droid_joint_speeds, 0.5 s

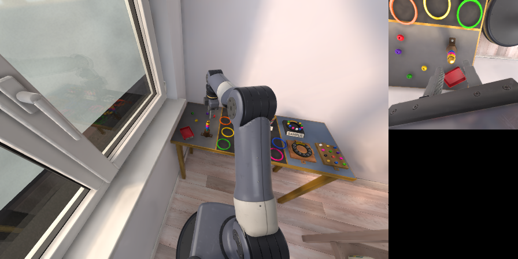R joints -20 50 50 0 81 -90, 606 201 212, -1 -1 -100, -93 -35 1, 40. Torso joints 490. Camera 18 171 733, 64 14 -75, 22 -98 0

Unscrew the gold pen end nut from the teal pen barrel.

[0.00, 0.01, 0.00, 0.01, -0.02, 1.15, 0.63, 0.000]
